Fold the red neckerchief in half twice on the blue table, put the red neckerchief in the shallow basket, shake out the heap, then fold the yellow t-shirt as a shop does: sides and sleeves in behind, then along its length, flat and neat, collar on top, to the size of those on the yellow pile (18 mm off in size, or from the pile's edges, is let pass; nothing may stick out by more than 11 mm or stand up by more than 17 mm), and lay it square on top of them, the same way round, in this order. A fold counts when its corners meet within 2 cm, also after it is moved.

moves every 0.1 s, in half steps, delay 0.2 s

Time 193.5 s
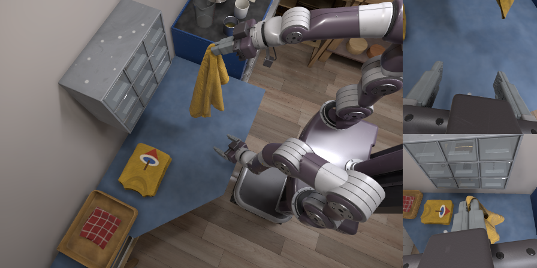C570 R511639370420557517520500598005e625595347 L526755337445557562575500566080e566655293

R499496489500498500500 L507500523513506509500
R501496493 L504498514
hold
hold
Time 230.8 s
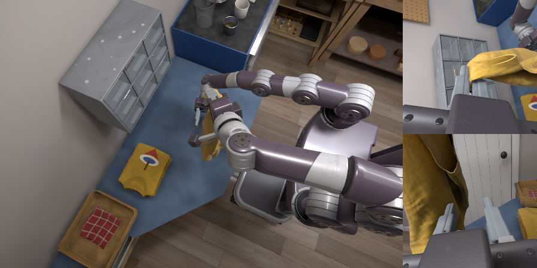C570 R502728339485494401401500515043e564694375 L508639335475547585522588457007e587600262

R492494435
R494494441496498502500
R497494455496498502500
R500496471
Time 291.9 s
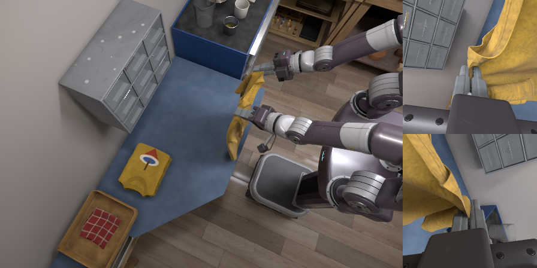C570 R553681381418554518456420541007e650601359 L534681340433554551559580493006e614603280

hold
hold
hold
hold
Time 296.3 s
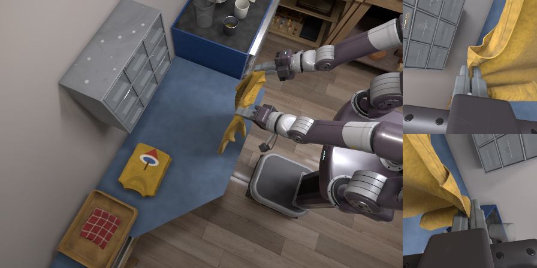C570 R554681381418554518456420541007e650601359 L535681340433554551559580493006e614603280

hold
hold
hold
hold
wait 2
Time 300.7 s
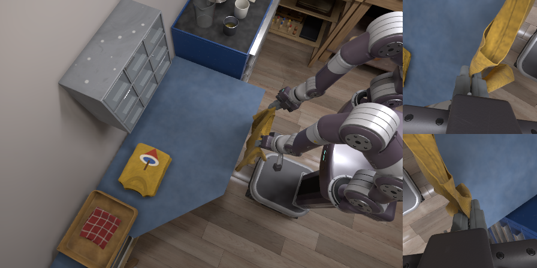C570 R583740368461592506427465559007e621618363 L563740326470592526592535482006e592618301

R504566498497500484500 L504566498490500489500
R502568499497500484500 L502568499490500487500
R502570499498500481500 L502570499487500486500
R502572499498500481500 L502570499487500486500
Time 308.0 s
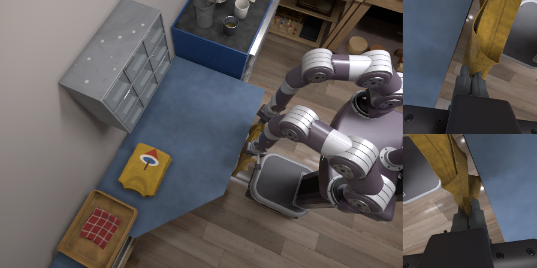C570 R583779368493600501420494560007e597653367 L563780326495600505597506478006e574653316

R494526505500492496500 L492526502496508497500
R492528506500492496500 L488528503496508497500
R488528508500492496500 L486528504496508497500
R486526509500492496500 L485526505496508497500
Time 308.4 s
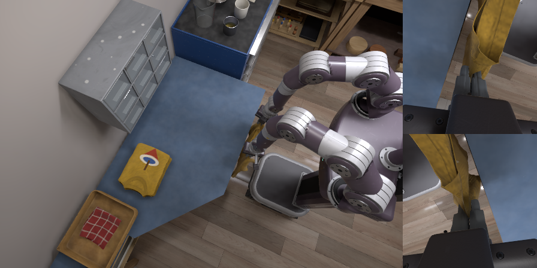C570 R582785369497600500417497556007e595659367 L562785326498600502596503473006e572659317

R486522509500494496500 L485522505496506497500
R484518508499496498500 L483518506499504498500
R480512509 L480512509500504500500
R475508512500498500500 L476510511
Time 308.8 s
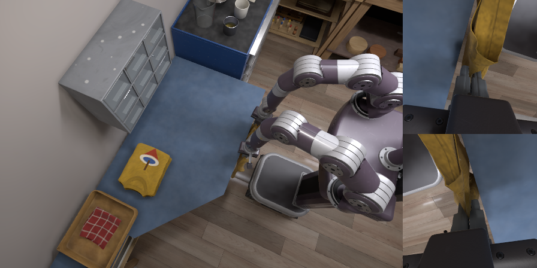C570 R579790371500600500415500552007e594665369 L558790327500600500595500468006e570665317

R469508514 L471508514
R466508518 L466506516
R465506519 L462504518
R460502519 L460504519
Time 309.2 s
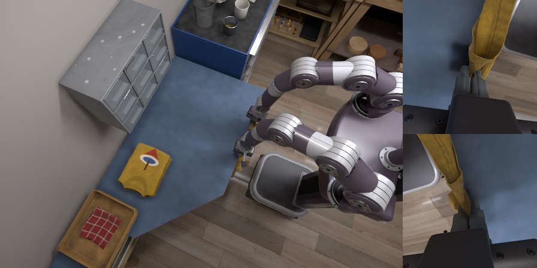C570 R572793374501600500414501551007e593669371 L551793331500600500594500467006e569669317

R460500519 L460502519
R462500518 L462502518
R462500518 L460500519
R461498521 L460498519
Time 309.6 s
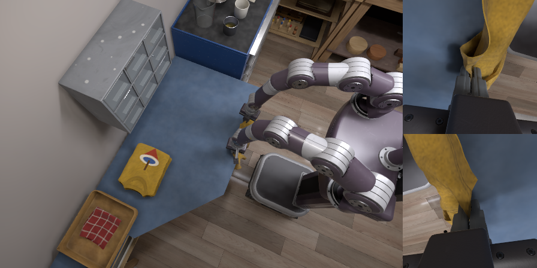C570 R564793378501600500414501551007e592673372 L544794334500600500594500467006e567674316

R459498521 L458498520
R458498520 L458498520
R460498519 L460498519
R464498517 L464498517
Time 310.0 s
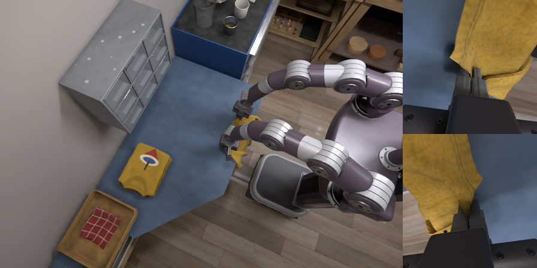C570 R555794382501600499414501551007e592678374 L534794339500600499594499467006e565679316

R471498514 L471498514
R478498510 L478498510
R488498508 L489498505
R497498504501502502500
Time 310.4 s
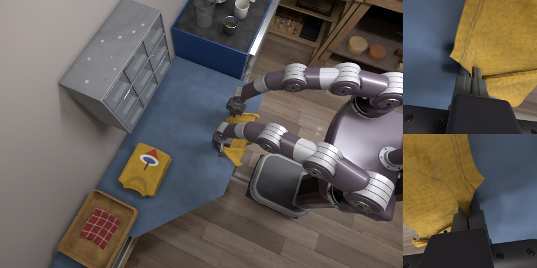C570 R547794386501600499414501551007e592684375 L526794342500600500594500467006e565685315

hold
hold
hold
hold
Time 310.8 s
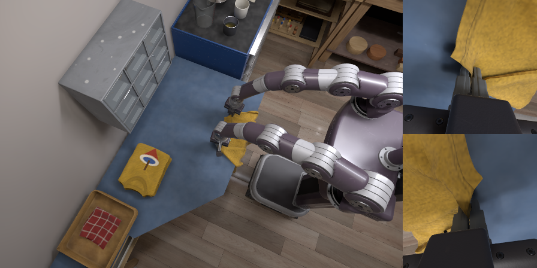C570 R546794386500600500414500552007e592685375 L526794343500600500594500467006e565685315

hold
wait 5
B505500500
B514500500
B524500500
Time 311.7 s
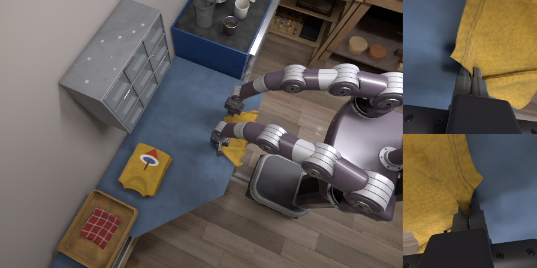C570 R546793386500600500414500552007e592685375 L526793343500600500594500467006e564685315

B532500500
B540500500
B547500500
L500498500 B553500500
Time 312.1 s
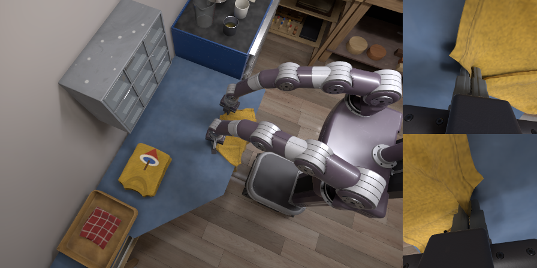C570 R536794391500600500414500552007e580685381 L516794347500600500594500467006e552686321

B555500500
B557500500
B557500500
B556500500
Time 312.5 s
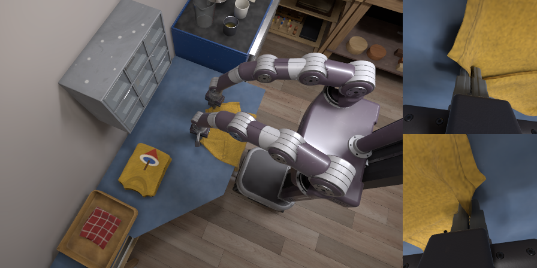C570 R515794401500600500414500552007e558685391 L494794357500600500594500467006e531686331

B552500500
B547500500
B540500500
B532500500
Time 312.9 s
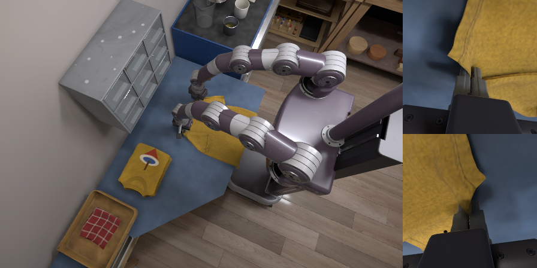C570 R493794411500600500414500552007e537684401 L473794367500600500594500467006e510685341

B523500500
B514500500
hold
hold
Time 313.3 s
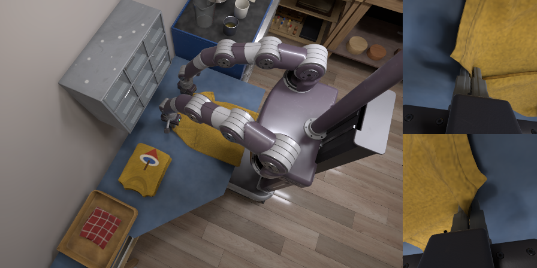C570 R482794416500600500414500552007e527684405 L461794373500600500594500467006e500685345

hold
hold
hold
hold
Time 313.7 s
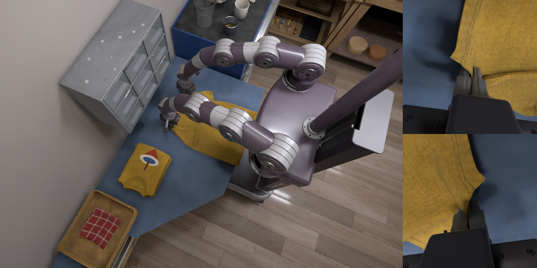C570 R482793416500600500414500552007e527685405 L462793373500600500594500467006e500685345

hold
hold
hold
hold
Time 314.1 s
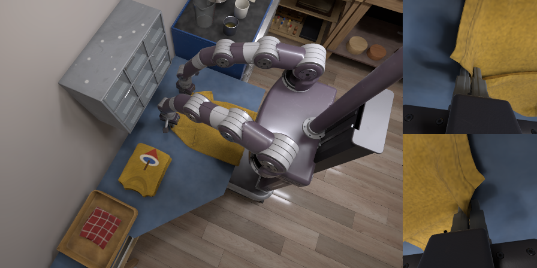C570 R481794416500600500414500552007e527685405 L461794373500600500594500467006e500685345

hold
hold
hold
hold
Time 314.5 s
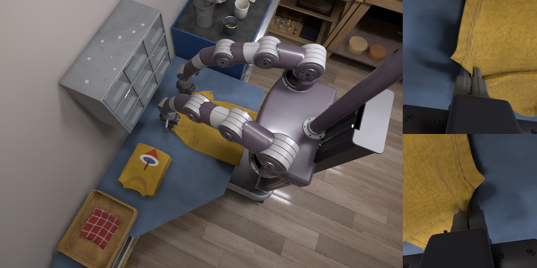C570 R481794416500600500414500552007e527685405 L461794373500600500594500467006e500685345

hold
hold
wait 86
R500502500 L502502499
R500508500 L500508500
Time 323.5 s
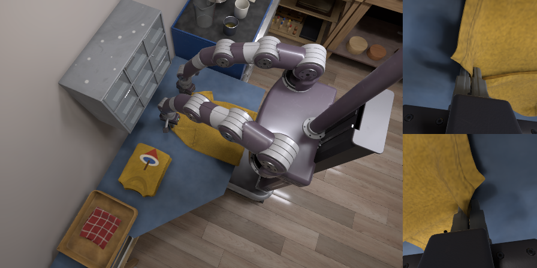C570 R481794416500600500414500552007e527685405 L461794373500600500594500467006e500685345

R498508501 L498510501
R496506502500500500505 L496508502500500500510
R496504502 L495502503
R495500503500500500511 L495498503500500500506
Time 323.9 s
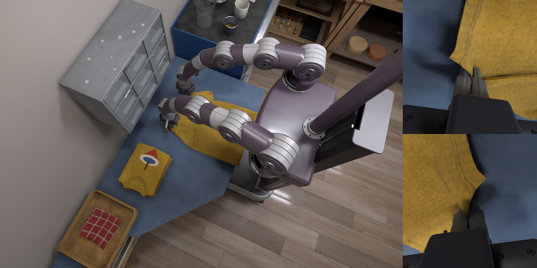C570 R480796417500600500414500552012e528688405 L460796373500600499594500467016e500689345

R494496505 L493496503
R492496506501500502515 L492498502500500500515
R493498503 L491496504
R493498503500500500507 L493498503500500500507
